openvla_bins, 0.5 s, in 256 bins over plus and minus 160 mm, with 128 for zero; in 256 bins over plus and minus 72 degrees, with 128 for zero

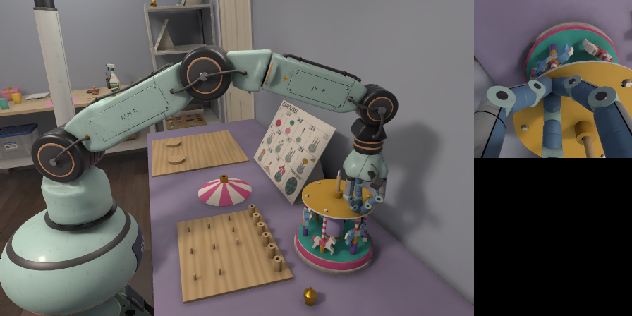R 296 117 734, 5 91 42, -79 -22 57, 0, tips 0 -8 147, 6 3 146, -7 3 147. Base. Camera 616, -5 -90 -42

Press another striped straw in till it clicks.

129 135 132 128 128 128 0 128 130 127 125 127 127 130 126 127 128 128 128
